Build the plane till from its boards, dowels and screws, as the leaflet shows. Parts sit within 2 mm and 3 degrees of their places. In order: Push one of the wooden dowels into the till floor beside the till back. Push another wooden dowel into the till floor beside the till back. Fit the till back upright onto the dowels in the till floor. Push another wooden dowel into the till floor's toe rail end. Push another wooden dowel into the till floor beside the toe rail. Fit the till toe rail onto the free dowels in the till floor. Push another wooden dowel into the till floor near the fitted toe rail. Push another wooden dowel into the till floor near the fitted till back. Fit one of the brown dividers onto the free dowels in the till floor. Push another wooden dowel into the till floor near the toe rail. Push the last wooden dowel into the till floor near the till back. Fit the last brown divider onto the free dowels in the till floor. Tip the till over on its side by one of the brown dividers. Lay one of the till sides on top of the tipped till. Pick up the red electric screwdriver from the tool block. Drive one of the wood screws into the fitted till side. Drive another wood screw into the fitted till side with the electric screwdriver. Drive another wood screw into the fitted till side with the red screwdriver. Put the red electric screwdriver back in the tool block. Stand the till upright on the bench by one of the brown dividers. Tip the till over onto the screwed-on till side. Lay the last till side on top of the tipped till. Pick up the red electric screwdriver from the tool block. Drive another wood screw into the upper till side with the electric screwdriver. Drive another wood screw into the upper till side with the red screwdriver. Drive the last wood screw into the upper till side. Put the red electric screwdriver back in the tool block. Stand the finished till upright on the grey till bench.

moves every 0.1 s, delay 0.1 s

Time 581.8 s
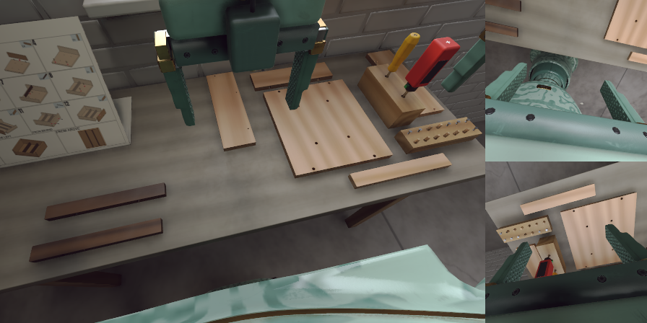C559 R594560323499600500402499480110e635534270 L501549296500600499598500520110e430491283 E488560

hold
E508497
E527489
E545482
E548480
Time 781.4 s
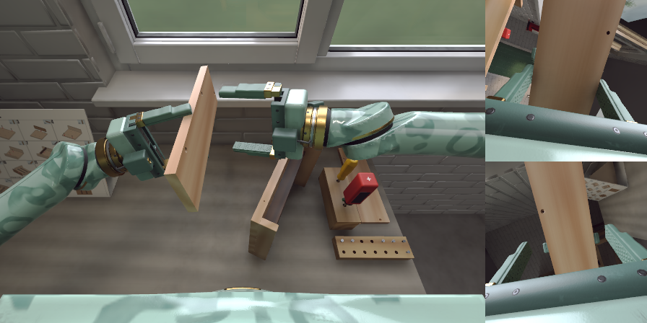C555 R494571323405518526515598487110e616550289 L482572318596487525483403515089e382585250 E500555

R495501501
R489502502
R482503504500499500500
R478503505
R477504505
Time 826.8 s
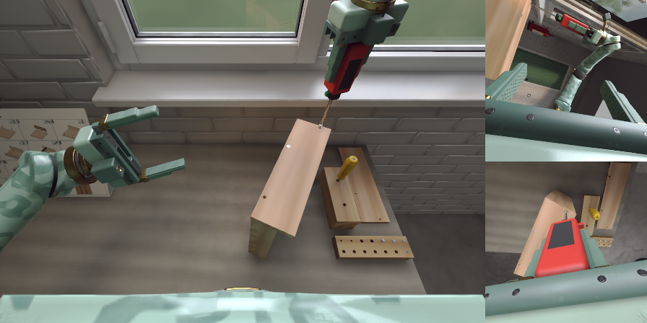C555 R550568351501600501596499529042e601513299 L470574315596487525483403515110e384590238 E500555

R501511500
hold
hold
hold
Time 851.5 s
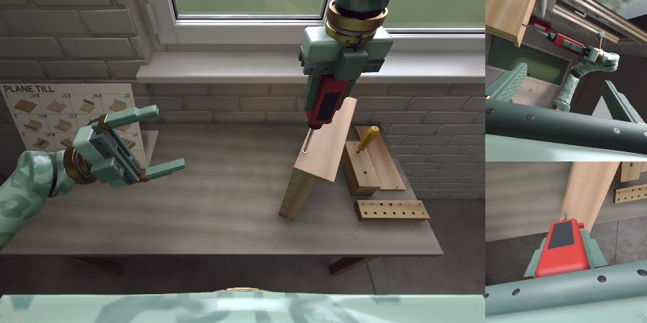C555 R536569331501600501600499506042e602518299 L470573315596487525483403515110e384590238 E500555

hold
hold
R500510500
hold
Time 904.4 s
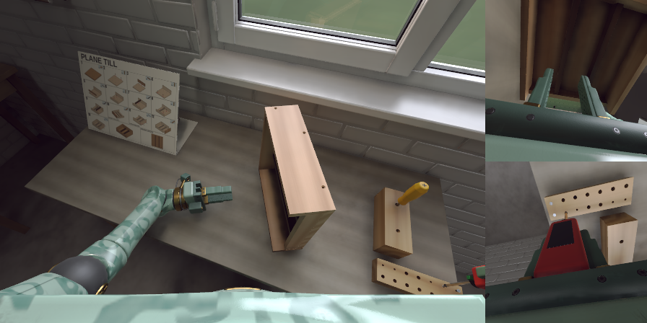C555 R634632270502600501405501532042e635541205 L493649327599497512497400500038e430608262 E500555

hold
hold
R500501499
R500498499
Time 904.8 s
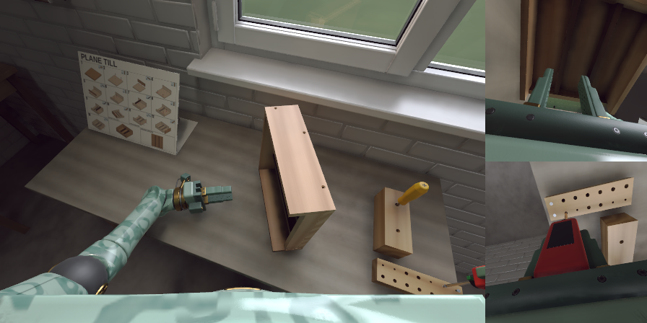C555 R634632270502600501405501532042e635541205 L493649327599497512497400500038e430608262 E500555

R500494500
R500489500
R500486500
R500485499
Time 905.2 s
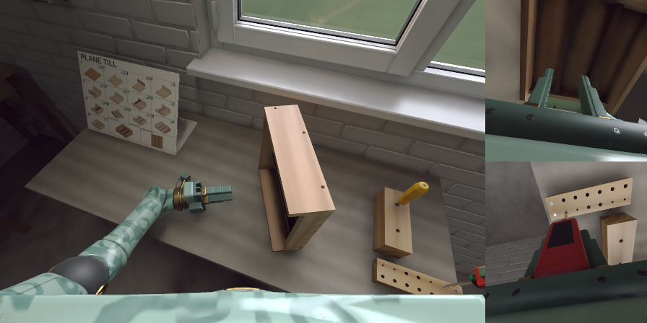C555 R634630269501600500405501532042e634541205 L493649327599498512497400500038e430608262 E500555

R500484500
R500483500e497500493
R499486500
R499489500
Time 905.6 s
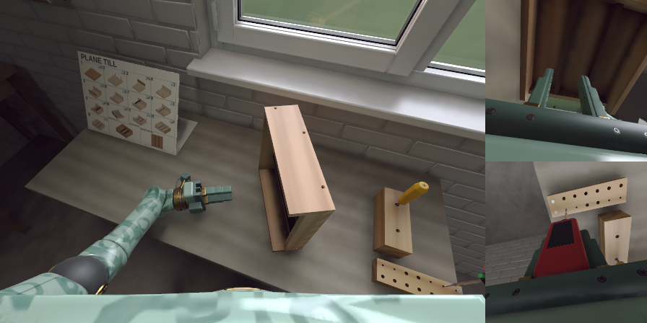C555 R634624269501600500405501532042e633540202 L493650327599498512497400500038e430608262 E500555

R500493500
hold
hold
hold
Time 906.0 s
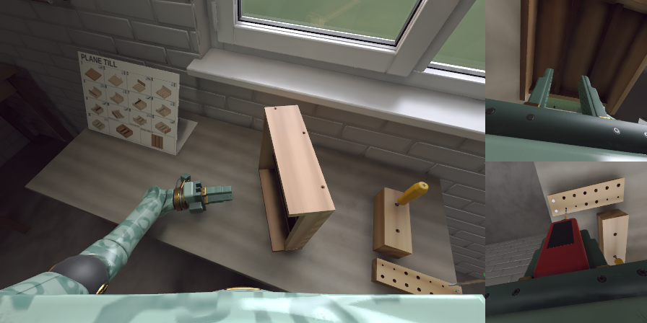C555 R634621270501600500405501532042e633539201 L493650327599497512497400500038e430608263 E500555

R496494503
R491488507
R484480512
R477473517
R471467522e507498519
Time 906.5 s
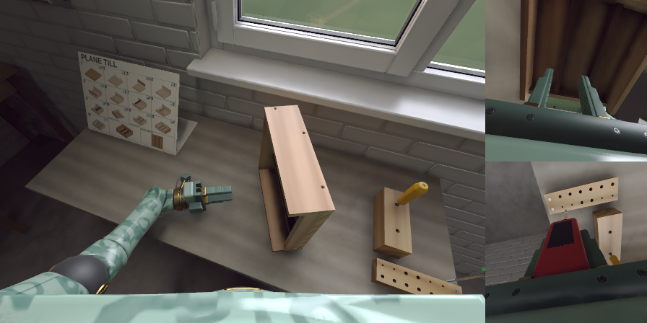C555 R631617272501600501405501532042e633538203 L493650327599497512497400500038e430608263 E500555

R466462527
R462458530
R459457532
R458458533
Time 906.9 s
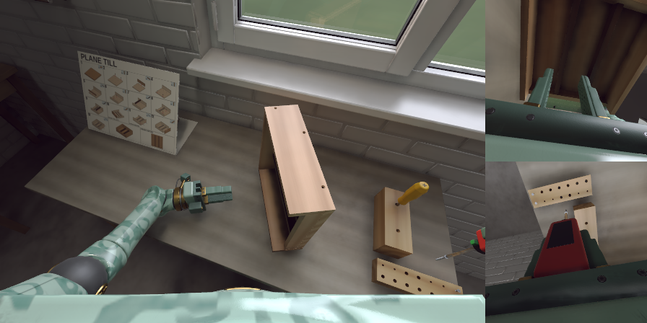C555 R617601283501600501405501533042e637536214 L493649327599498512497400500038e430608262 E500555

R457459534
R456460535
R455462536
R454464536e489493569 Le500499500
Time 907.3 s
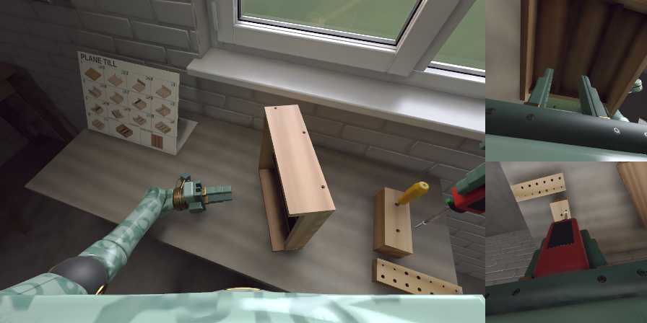C555 R598583297501600501405501532042e640535238 L493649327599497512497400500038e430608262 E500555

R453465536
R453466537
R451469538
R450471539
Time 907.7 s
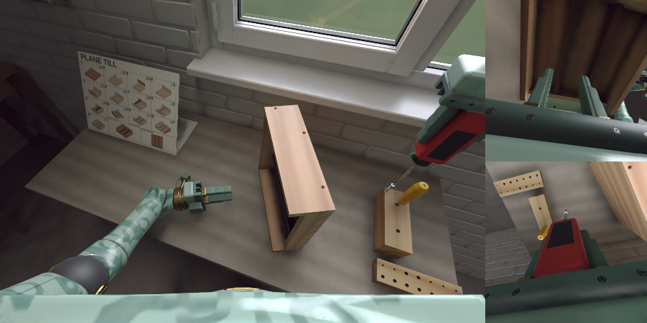C555 R578569313501600500405501533042e633530267 L493649327599497512497400500038e430608262 E500555

R451474538
R451476538
R452480537
R455483536
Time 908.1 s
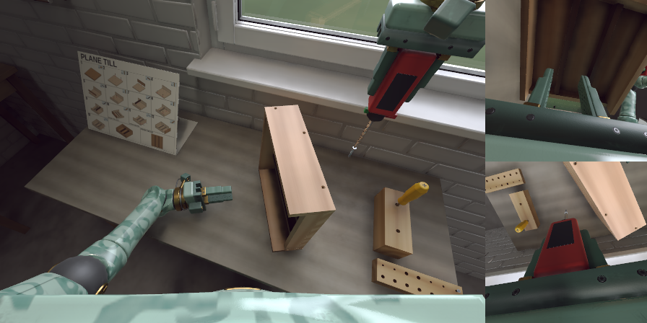C555 R557558329501600500405501533042e615521289 L493649327599497512497400500038e430608262 E500555

R460487532e459495527
R470491524501500501500e468498519
R480495516
R491497508
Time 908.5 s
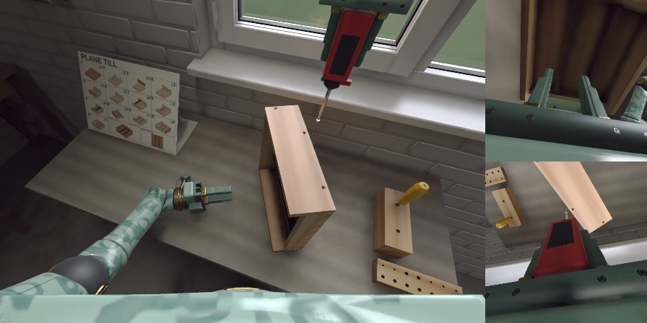C555 R540552341501600500405501533042e598517301 L493650327599497512497400500038e430608262 E500555

hold
R501499500
hold
hold
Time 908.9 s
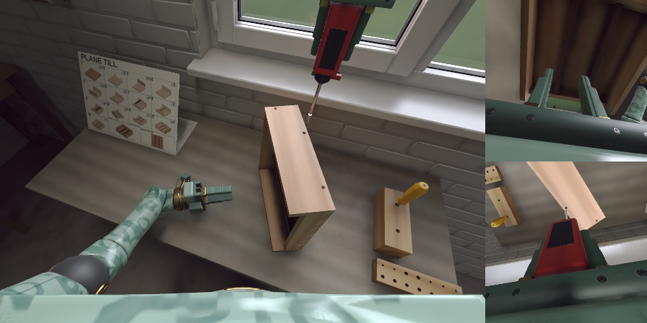C555 R537552344500600501405500532042e595516302 L493650327599497512497400500038e430608262 E500555

hold
R500501499
R500504499
R500508499
R500510499
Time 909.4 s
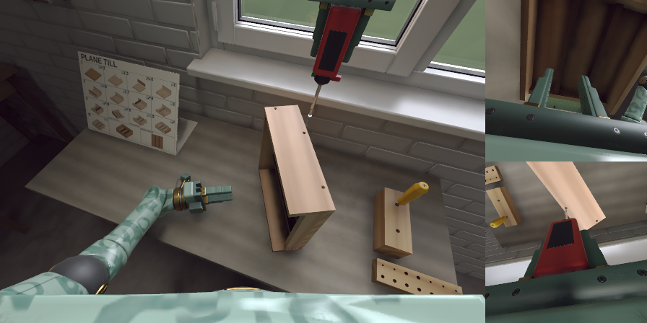C555 R538553344500600500405500533042e595517302 L493650327599497512497400500038e430608262 E500555

R500509499
R500506500
R500503500
hold
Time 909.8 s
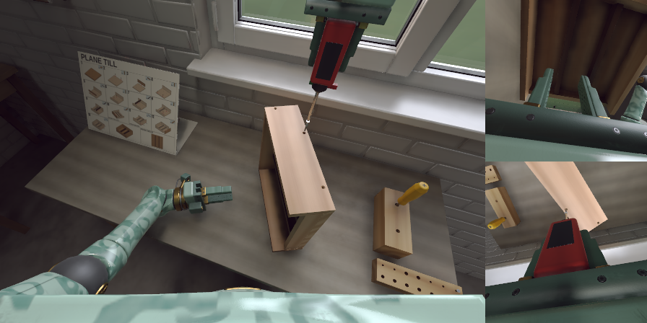C555 R538557344500600500405500533042e596520303 L493650327599497512497400500038e430608262 E500555

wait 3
R500498499
R501498499
hold
hold
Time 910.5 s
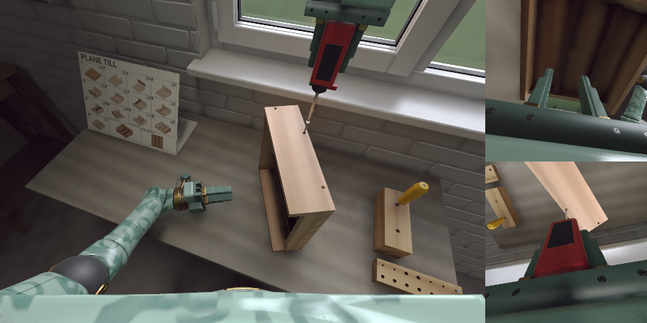C555 R538558344500600501405500533042e596520303 L493650327599497512497400500038e430608262 E500555

R500498499
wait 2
R499500499
R499502499
R499504499
R500506499
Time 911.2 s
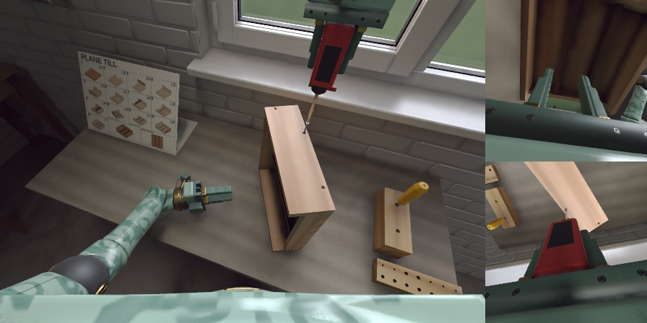C555 R538558344500600500405500533042e596520303 L493650327599497512497400500038e430608262 E500555

R500507499
R500507499
R500505499
R500504499
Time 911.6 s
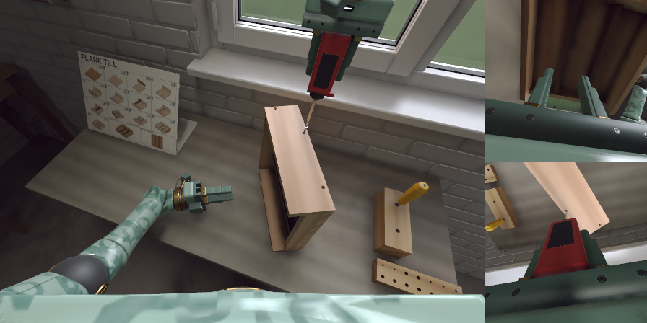C555 R538562344500600500405500532042e596523303 L493650327599497512497400500038e430608262 E500555

hold
hold
R500500500
R500503500
R500506499
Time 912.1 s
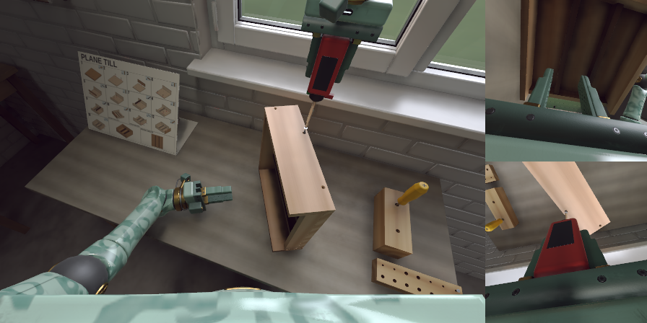C555 R538563344500600501405500533042e597523303 L493650327599497512497400500038e430608263 E500555

R500508499
R500509500499500500500
hold
R500510500
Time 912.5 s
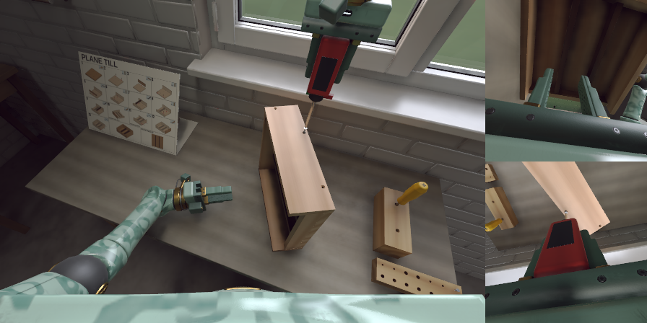C555 R537563344500600501405500532042e597524304 L493650327599497512497400500038e430608263 E500555

R500510500
hold
R500510500499500501500
R500510500
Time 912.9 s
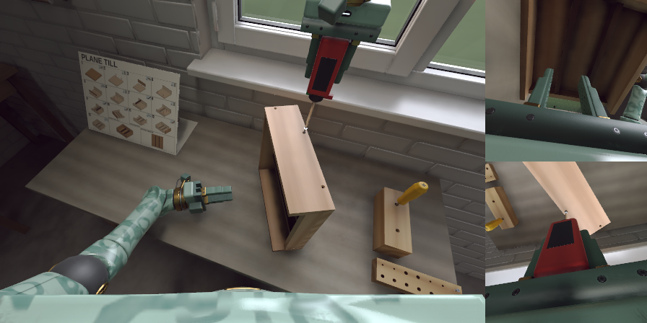C555 R538563344500600501405500532042e597524304 L493650327599497512497400500038e430608263 E500555

R500510500
hold
R500510500
hold
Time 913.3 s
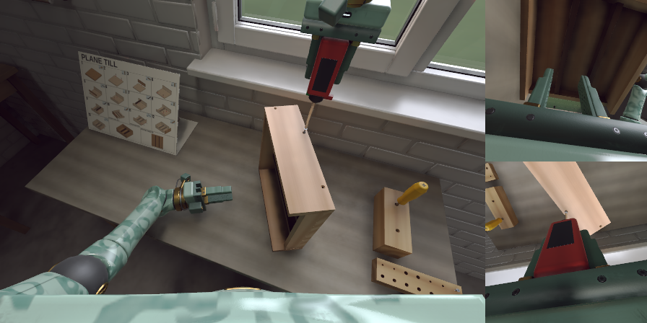C555 R538563344500600501405500532042e597524304 L493650327599497512497400500038e430608263 E500555

R500510500
hold
hold
R499510500
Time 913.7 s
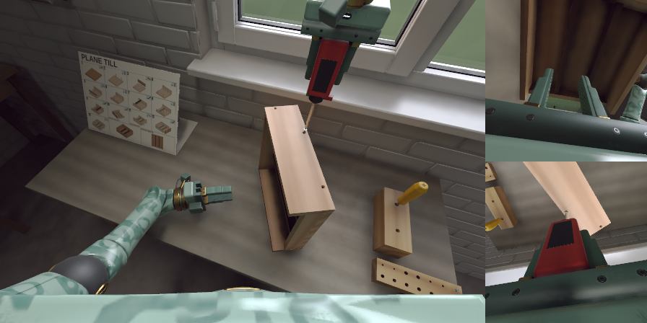C555 R538564344500600501405500531042e597524304 L493650327599497512497400500038e430608263 E500555

hold
hold
R500510500
hold
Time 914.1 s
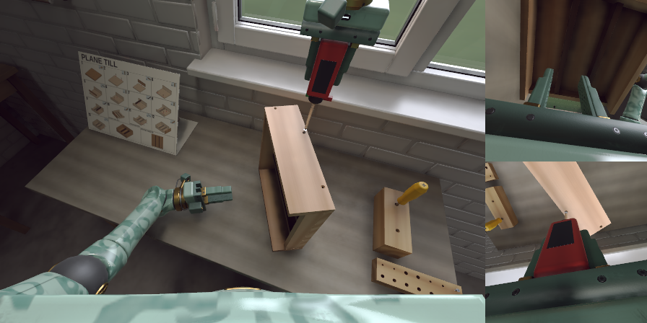C555 R538564344500600501405500531042e597524304 L493650327599497512497400500038e430608263 E500555

R500510500
hold
hold
R499510500
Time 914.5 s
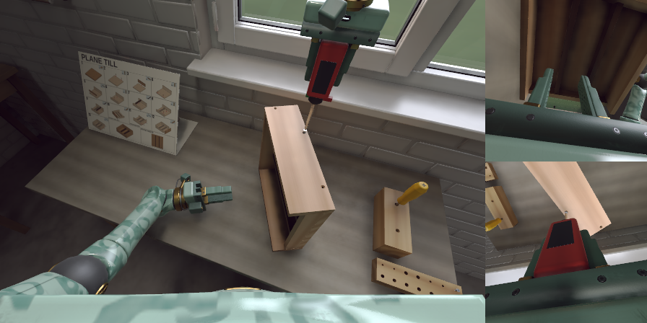C555 R538565344500600501405500531042e597525304 L493650327599497512497400500038e430608263 E500555

hold
R499510500
R500510500
R500510500
